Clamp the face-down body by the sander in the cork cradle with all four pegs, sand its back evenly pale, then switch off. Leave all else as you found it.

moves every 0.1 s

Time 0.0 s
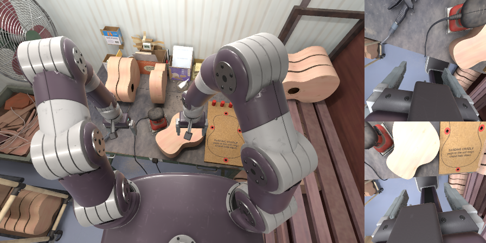C559 R507663333500600500600500498094e524546301 L431676340500600500600500498094e438554313

R501499499 L501499499
hold
Re502502497 L501498499e501501497
R501498499e504504493 Le502502493
Re505506491 Le503504490
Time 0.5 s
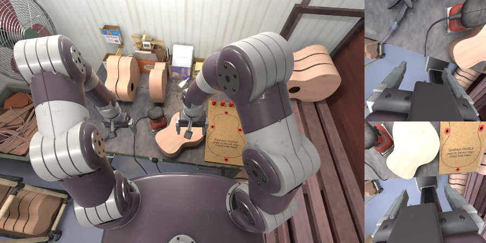C559 R508660333500600500600500498094e525544299 L431673340500600500600500498094e438552312

Re505508490 Le503505489
Re506509489 Le503506489
Re505510489 Le503507489
R500500499e505509491 L500500499e503507489
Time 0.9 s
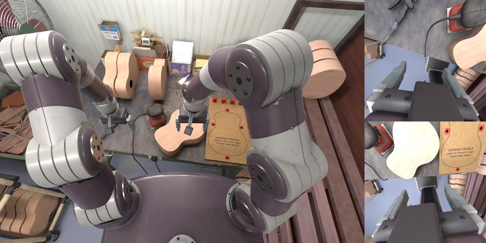C559 R508653333500600500600500498094e527540295 L431666340500600500600500498094e439547307

Re504508493 Le502507491
Re503506495 Le502505494
R501500499
hold
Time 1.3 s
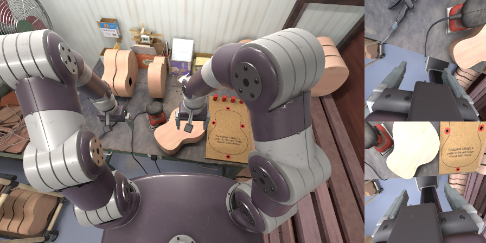C559 R507650333500600500600500498094e528539293 L430663340500600500600500498094e440545304

L501500499
hold
hold
hold
B500505498
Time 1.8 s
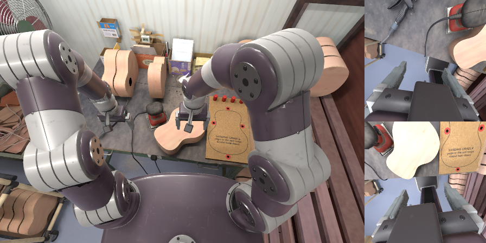C559 R507650333500600500600500498094e528539293 L431663340500600500600500498094e440546304

B500516495
B500530490
B500542486
B501552482
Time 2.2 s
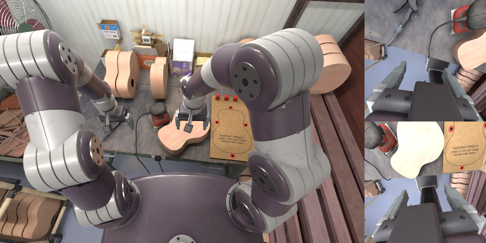C559 R506650333500600500600500498094e526539293 L429663340500600500600500498094e438546304

L497500499 B501559480
B501562480
B501560480
B501555481
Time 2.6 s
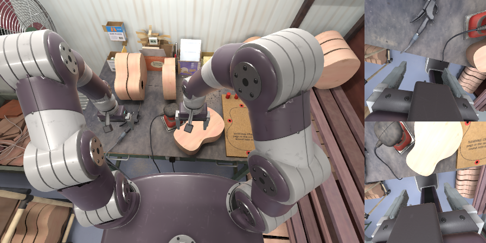C559 R508650333501600500600499498094e529539293 L431663340500600500600500498094e441546304

B500546484
B500534489
B500520493
hold
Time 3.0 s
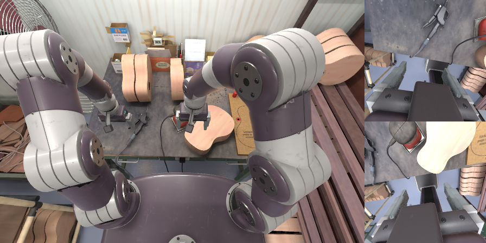C559 R509650333501600500600499498094e531539293 L432663340501600500600499498094e443545304

hold
hold
hold
hold
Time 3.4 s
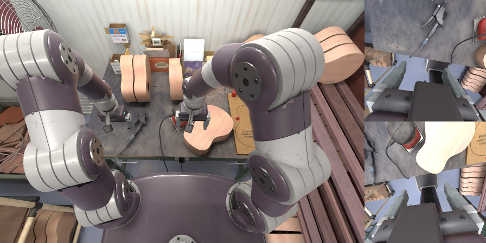C559 R507650333500600500600500498094e527539293 L430663340500600500600500498094e439546304

hold
hold
hold
R508502505500493500460 L509500498500502500460
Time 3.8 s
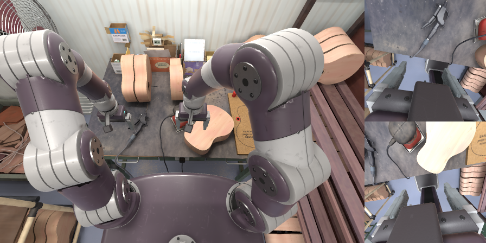C559 R508650333501600500600499498094e529539293 L431663340500600500600500498094e440546304

R513505512500485500460 L516501497500504500460
R520508519500478500464 L524502496500506500464
R525509524500472500500 L530503495500508500500
R528510527501468500500 L536504494500509500500
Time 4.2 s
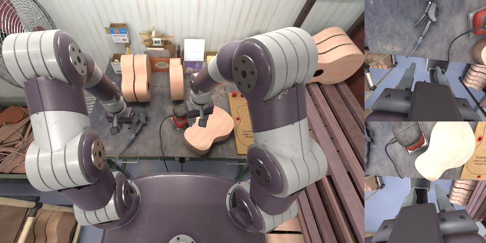C559 R515653341500600499596500528050e531542299 L440664339500600500599500489050e445545305

R529511528501467500500 L539504493500510500500
R529511527501467500500 L540504493500510499500
R529511528501467499500 L540504493500510499500
R528511528501467499500 L540504493500510499500
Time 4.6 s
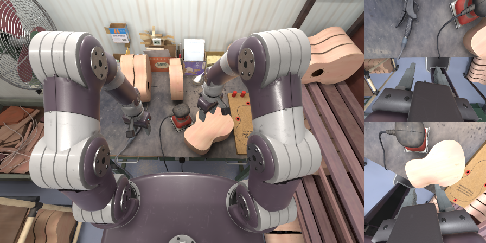C559 R525658351500600499576501565050e536547308 L454666337499600500597500477050e454546305

R528511528501467499500 L540504493500511499500
R528511529501467500500 L540504493500511499500
R529511529501467500500 L540504493500510499500
R529511529502467500500 L540504493500510499500
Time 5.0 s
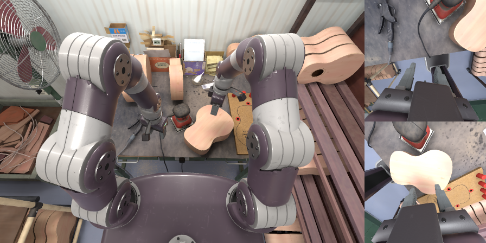C559 R537663363500600499537501593050e542555317 L470668334499600500593501462050e464547304

R528511528502467499500 L540505493500510499500
R528511528501467499500 L540505494500510499500
R528511528501467499500 L539506494500511499500
R527512528501467500500 L538510494500511499500
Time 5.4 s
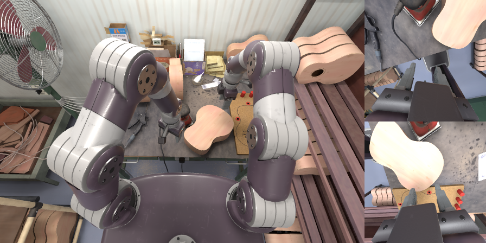C559 R548668375500600499489501599050e548564325 L487670332499600500586501449050e475550304

R525514527501467500500 L536515494500511499500
R522521523501468499500 L530519495500510499500
R518526519502469499500 L524521496500509499500
R513524513502474500500 L517519497500507499500
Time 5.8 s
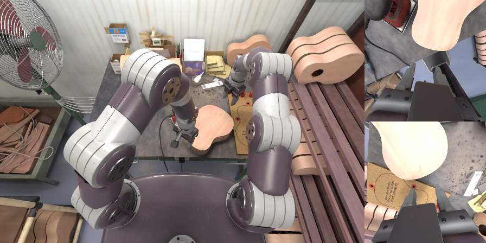C559 R559678387500600499440501580050e553577332 L502678330499600500576501435050e484557306

R509518509501481500500 L512515497500505499500
R504509505501490499500 L506508497500503499500
hold
R498499499
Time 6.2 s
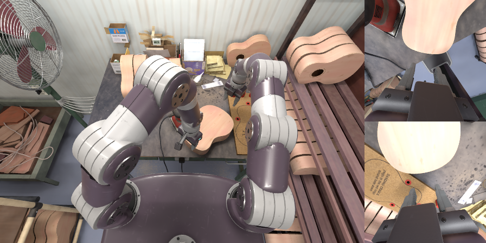C559 R562683389500600499427500568050e554583334 L505683329499600500573500432050e488561306

hold
hold
hold
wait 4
R498498499 L498499499
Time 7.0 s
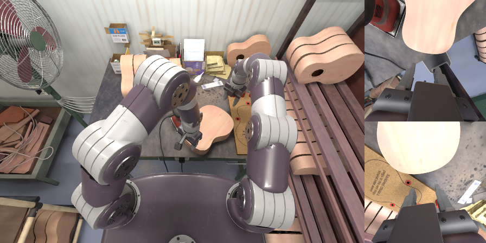C559 R562683389500600500427500569050e554583334 L505683329500600500573500432050e488561307

R498497498
hold
L499499498
hold
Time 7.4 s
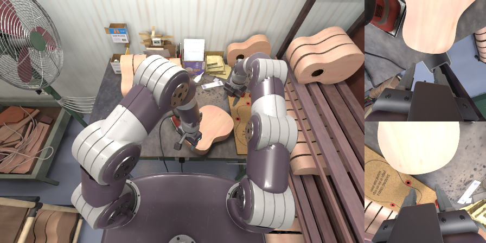C559 R562682389500600500427500569050e554582334 L505683329500600500573500432050e488560307

R499501499 L499500499
R498508500 L499508500
R496517500500499500500 L499517501
R495527499 L499527501
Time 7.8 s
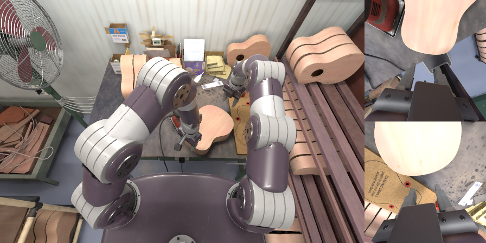C559 R561685389500600500427500568050e554585335 L505685329500600500573500432050e489564309

R495534499 L500533502500500499500
R495537498 L501536502
R496536497 L502535502
R497530497 L502530502
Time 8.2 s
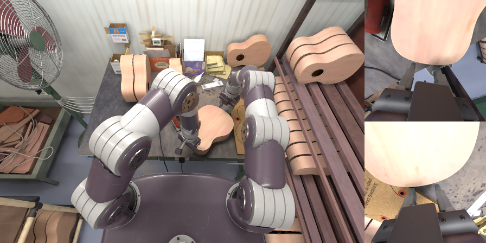C559 R559701389500600499427500568050e553597337 L506701330500600499573500432050e493576314

R497522497 L501522501
R498512497 L500512500
hold
hold
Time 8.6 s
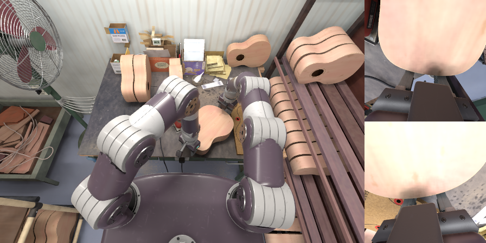C559 R559708388500600500427500568050e553602338 L506708331500600499573500432050e494582316

hold
L500499499
R497499497 L502499501
R495499495 L503499503
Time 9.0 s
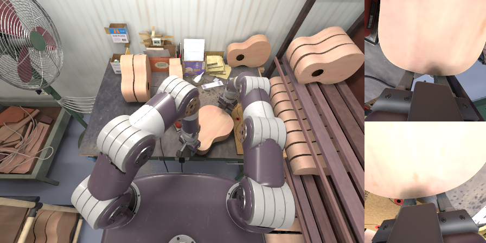C559 R558708388500600500427500568050e553601338 L506708331500600500573500432050e494582316

R495498494 L504499504
R495498494 L504499505
R494499493 L506499506
R493498493 L506497507
